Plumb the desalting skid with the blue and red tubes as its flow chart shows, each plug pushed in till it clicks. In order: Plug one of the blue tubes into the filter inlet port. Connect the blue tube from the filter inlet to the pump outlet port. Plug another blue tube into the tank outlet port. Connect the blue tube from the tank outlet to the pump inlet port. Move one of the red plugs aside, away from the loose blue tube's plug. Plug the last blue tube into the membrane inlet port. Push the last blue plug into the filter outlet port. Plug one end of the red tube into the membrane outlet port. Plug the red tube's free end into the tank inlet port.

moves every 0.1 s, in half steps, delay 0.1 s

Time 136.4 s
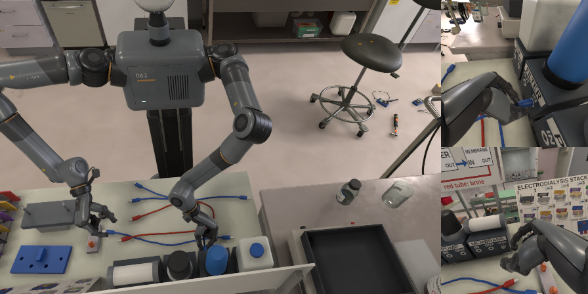C552 R419734348564574479469500405019t526520624i526572625m506540565r487538559e344637414 L503759342492578438405475482003t527472624i524446621m506460565r487462559e534650390

Lt498510500i501489502
Lt497497501i501485504
Lt498491501i501490503
Lt499491501
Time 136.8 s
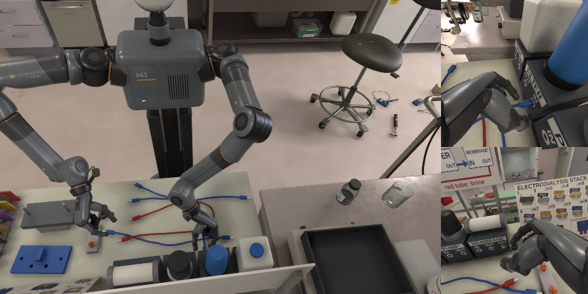C552 R419734348564574479469500405019t526520624i526572625m506540565r487538559e344637414 L503758342491577437405475482027t526489623i525432623m506460565r487462559e534650390

Li500500501
L500500502t500497500i500500501
hold
hold
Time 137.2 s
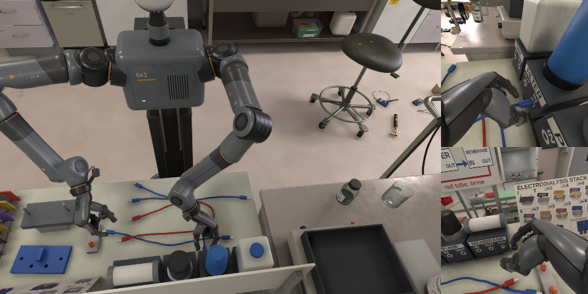C552 R419734348564574479469500405019t526520624i526572625m506540565r487538559e344637414 L503758342491577437405475482020t526481624i526428625m506460565r487462559e534650390

R482522496 L496478514500502500500
R465544489 L494456527500506500500
R463554489 L487446537498516498500
R469552492 L480448542499528496500
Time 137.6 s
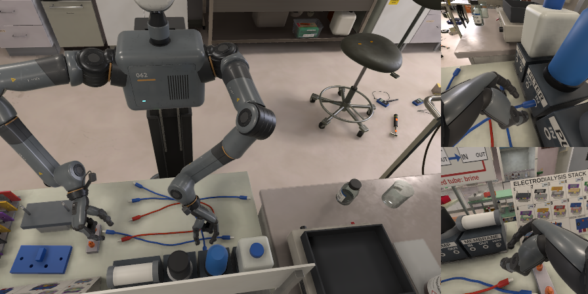C552 R415738347564574479469500405019t526520624i526572625m506540565r487538559e344639413 L502754345490577438404475484019t526480624i526428625m506460565r487462559e536646390

R482534496 L476458543499534496500
L474468541499536496500
L473476539497536495500
L469482538497536495500
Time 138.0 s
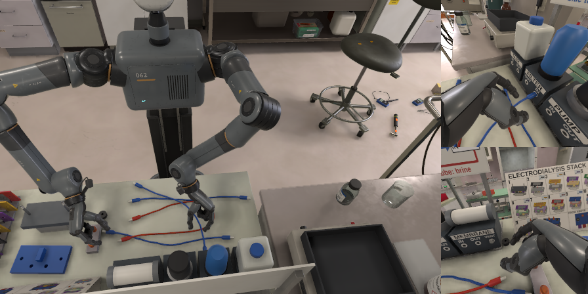C552 R411746345565573479469500405019t526520624i526572625m506540565r487538559e345643411 L496744355476577441403478511019t526480624i526428625m506460565r487462559e538637391

L464486540498536498500
R498500500 L465486538496538497500
L465490538496538497500
L465492538496536497500
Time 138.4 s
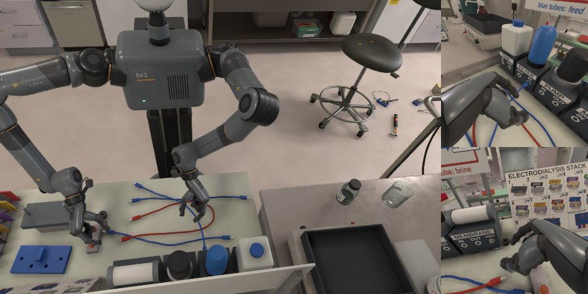C552 R411746345565574479469500405019t526520624i526572625m506540565r487538559e345643411 L488741364463577448409482538019t526480624i526428625m506460565r487462559e536633391

L462492539496536497500
L462494539496536497500
L463496537496536497500
L461496537496538497500
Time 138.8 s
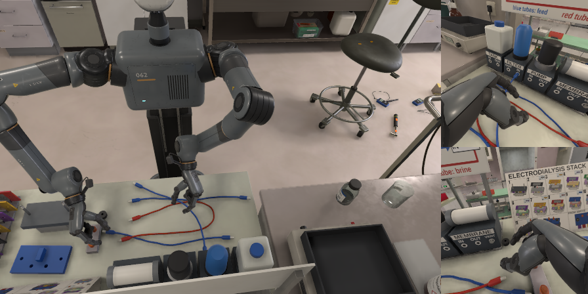C552 R411746345564574479469500405019t526520624i526572625m506540565r487538559e345643411 L479739373451576458423485562019t526480624i526428625m506460565r487462559e532632391

L463496537496538499500
L463498537496536499500
L463500537496536499500e486504496
L461500537494536499500e494518497
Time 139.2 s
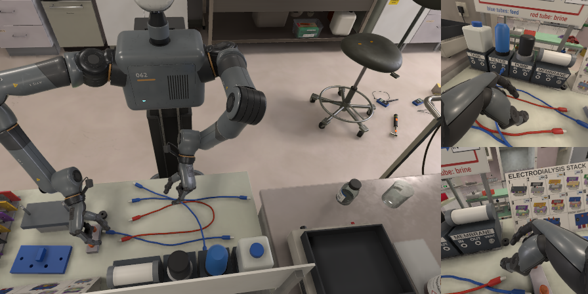C552 R411746345564574479469500405019t526520624i526572625m506540565r487538559e345643411 L470739382442576470443488581019t526480624i526428625m506460565r487462559e527631390

L461502535494536499500e505520497
L461504535496538501500e506522499
L461506537496538501500e506524499
L461508537496536501500e498522498
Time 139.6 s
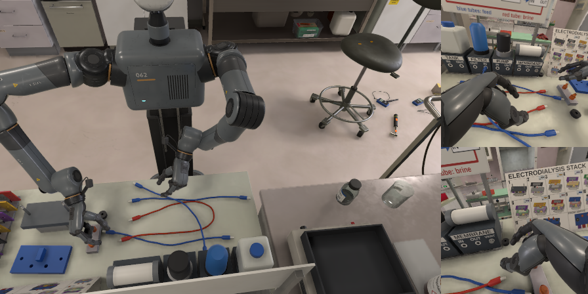C552 R411746345564574479469500405019t526520624i526572625m506540565r487538559e345643411 L461739390436576485468492594019t526480624i526428625m506460565r487462559e527635389

L461510535496536501500e494518497
L461510535496536501500e490514497
L461514535496536501500e484514496
L461518533495538503500e478516497
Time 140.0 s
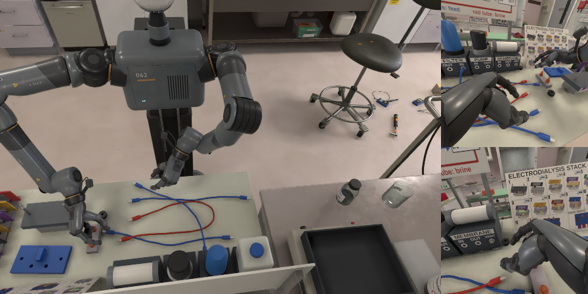C552 R411746345564574479469500405019t526520624i526572625m506540565r487538559e345643411 L454741398434575498491495599019t526480624i526428625m506460565r487462559e525639389

L463524531495538503500e476518497
L465528532498536502500e476522499
L468534528498536502500e482530498
L471542522497534504500e486536500
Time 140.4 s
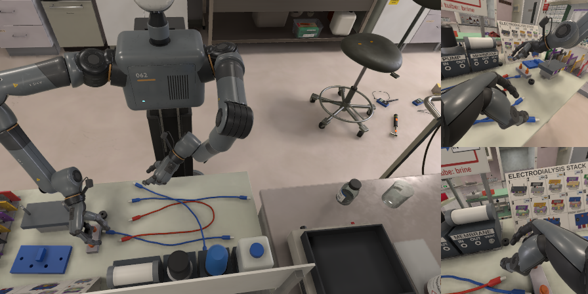C552 R411746345564574479469500405019t526520624i526572625m506540565r487538559e345643411 L445748406435574516522498597019t526480624i526428625m506460565r487462559e520643388

L480548515497524504500e492544501
L488548511498514502500e495548503
L495530505e502530502
L500510502
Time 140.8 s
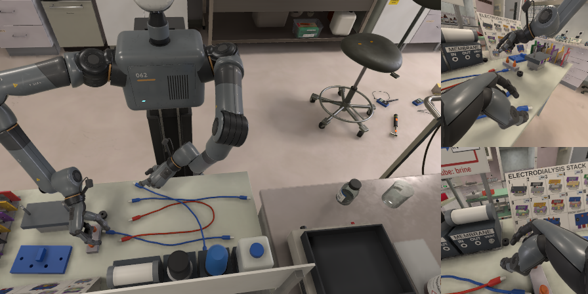C552 R411746345564574479469500405019t526520624i526572625m506540565r487538559e345643411 L441758410437574525538500593019t526480624i526428625m506460565r487462559e518653388

hold
hold
L488504498e510512501
L478514495e516528504
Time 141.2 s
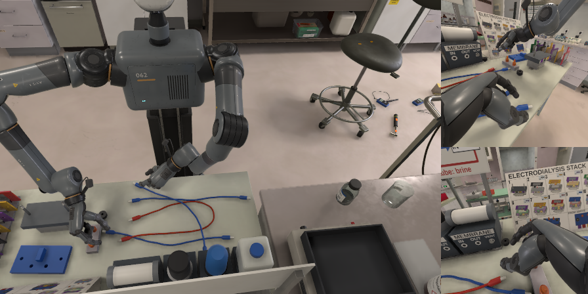C552 R411746346564574479469500405019t526520624i526572625m506540565r487538559e345643411 L441758410437574525538501593019t526480624i526428625m506460565r487462559e518654388

L476528495502498500500e507540507
L478538495e507550511
L486538498500498498500e515548512
L496532499e513540512
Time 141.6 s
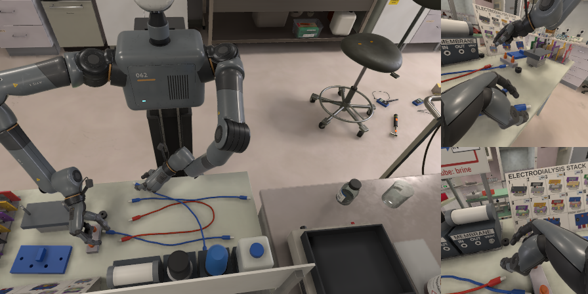C552 R411746345564574479469500405019t526520624i526572625m506540565r487538559e345643411 L436764409437573525537500593019t526480624i526428625m506460565r487462559e520663390

L500522500e503522506
L500514500
hold
hold
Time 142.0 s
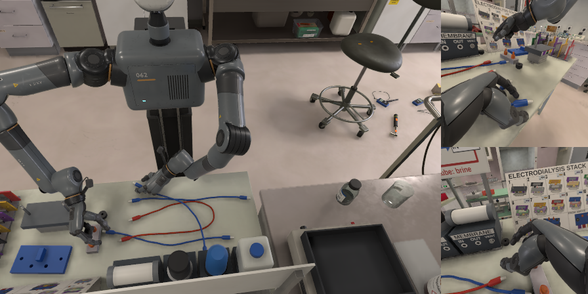C552 R411746345564574479469500405019t526520624i526572625m506540565r487538559e345643411 L435769409437574525537500593019t526480624i526428625m506460565r487462559e522668392

Lt499500500
Lt498499500
hold
L500502500t498499500
L500504500t498499500
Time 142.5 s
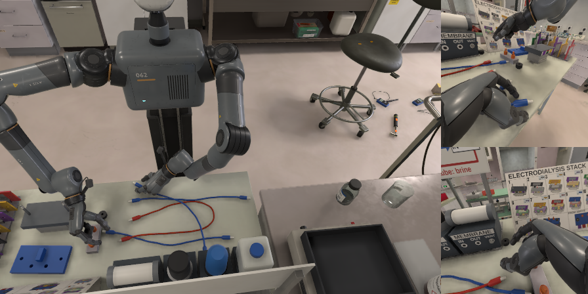C552 R411746345564574479469500405019t526520624i526572625m506540565r487538559e345643411 L435769409438574525537500593019t526480624i526428625m506460565r487462559e522668392

hold
Lt497500500
hold
hold
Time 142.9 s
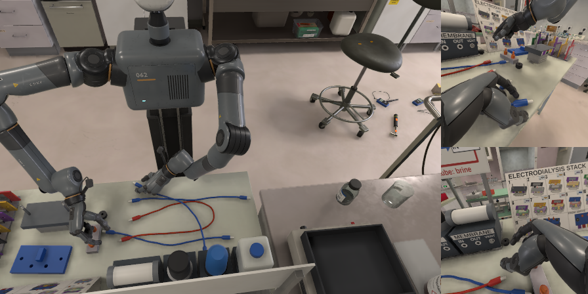C552 R411746346564574479469500405019t526520624i526572625m506540565r487538559e345643411 L435769409437574525537499593019t526479624i526428625m506460565r487462559e522668392

hold
hold
Lt496500500
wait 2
Lt496501500
hold
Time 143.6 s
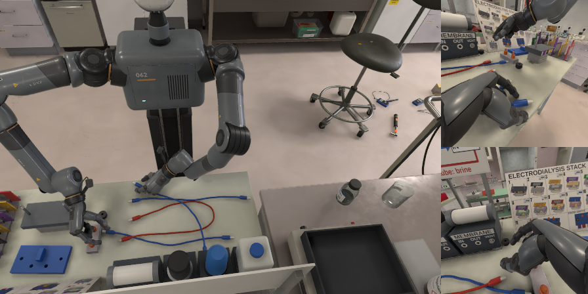C552 R411746346564574479469500405019t526520624i526572625m506540565r487538559e345643411 L435769409437574525537499593019t525479624i526428625m506460565r487462559e522668392

hold
Lt497501501i499507501
Lt496485501
Lt494484500i499507501
Lt492485499i499509500
L501508496t491490498i499510498
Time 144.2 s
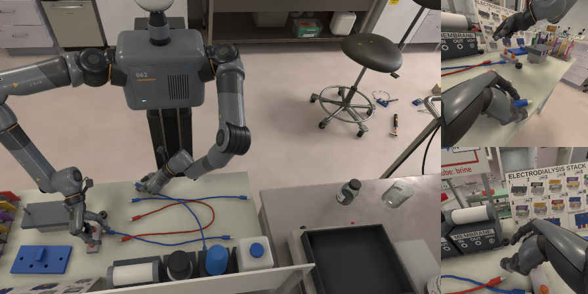C552 R411746346564574479469500405019t526520624i526572625m506540565r487538559e345643411 L435769409437574525537499593009t525473625i525435626m506460565r487462559e522668392

Lt491493498i499506498
Li500504498
Li500504498
Lt493494499i500505498
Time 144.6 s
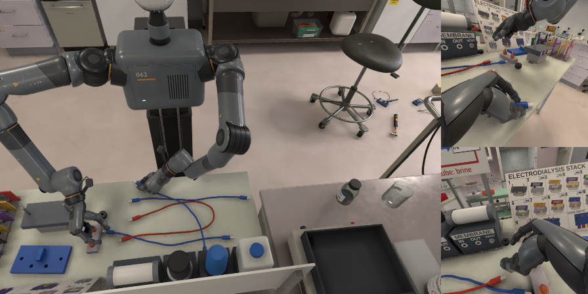C552 R411746346564574479469500405019t526520624i526572625m506540565r487538559e345643411 L435769410437573526537499593002t523469625i525441625m506460565r487462559e522668392

Lt494494499i500505498
Lt495494499
Li500505499
Lt496494499
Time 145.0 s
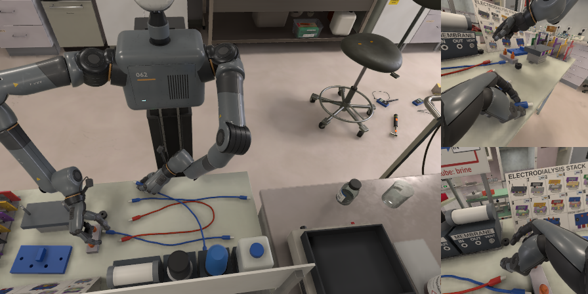C552 R411746346564574479469500405019t526520624i526572625m506540565r487538559e345643411 L435769409437573526537499593002t523470625i524443624m506460565r487462559e522668392

Li500504500
L501508496t496494499
hold
Li500503499
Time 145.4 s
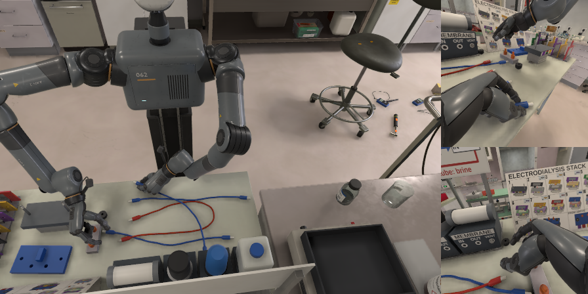C552 R411746346564574479469500405019t526520624i526572625m506540565r487538559e345643411 L435769409437573526537499593002t524470626i524443625m506460565r487462559e522668392

Li500502498
Lt495493498i500500499
Lt496490498i500499499
Lt497484496i500500499
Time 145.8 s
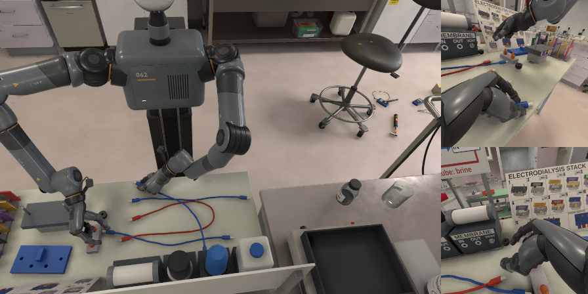C552 R411746346564574479469500405019t526520624i526572625m506540565r487538559e345643411 L435769409437573526537499593002t524469625i525441625m506460565r487462559e522668392

Lt498479494i500502499
Lt498478492i500505499
L501506496t498479492i499509499
Li499508499
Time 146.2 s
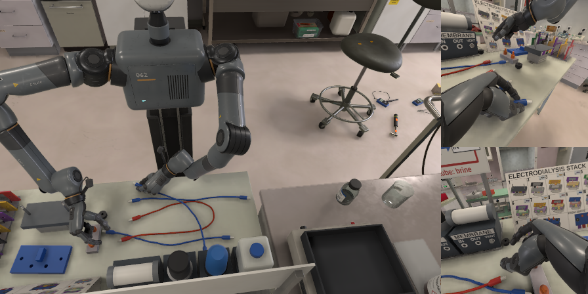C552 R411746346564574479469500405019t526520624i526572625m506540565r487538559e345643411 L435769409437574525537499593000t525461624i525435626m506460565r487462559e522668392

Lt499484493i499510498
Lt500487495i499512498
Lt501490496
Lt501491497i499512497
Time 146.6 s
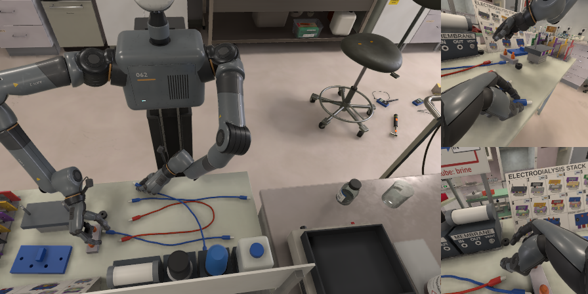C552 R411746346564574479469500405019t526520624i526572625m506540565r487538559e345643411 L435769409437574525537500593000t524460623i525435627m506460565r487462559e522668392

Lt502493497
hold
hold
L502494500
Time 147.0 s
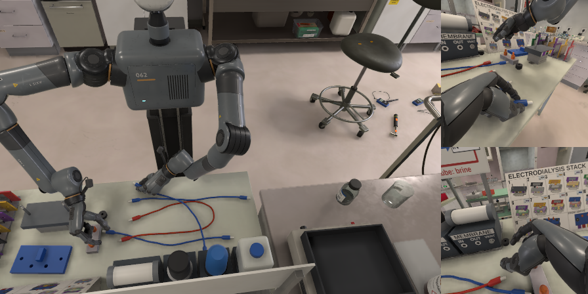C552 R411746346564574479469500405019t526520624i526572625m506540565r487538559e345643411 L435769409437574525537500593000t526462623i525436627m506460565r487462559e522669392

L504480499502498500500
L510458489502488500500t499501501
L514444484502478498500
L517450480502470498500t498500501
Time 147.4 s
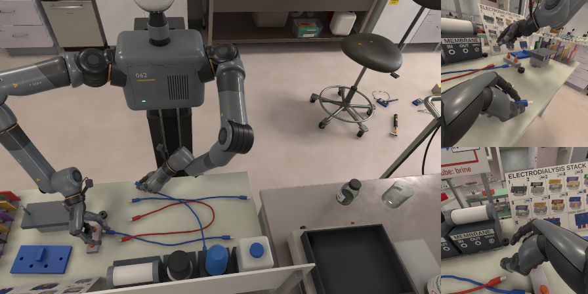C552 R411746345565574479469500405019t526520624i526572625m506540565r487538559e345643411 L437763407436574522531499595000t525465625i525439626m506460565r487462559e523665391

L519464480504466499500t499495500i499508498
L521474479504464499500t500489498i499508498
L522478475504464499500t502484496i499508498
L522480475504464499500
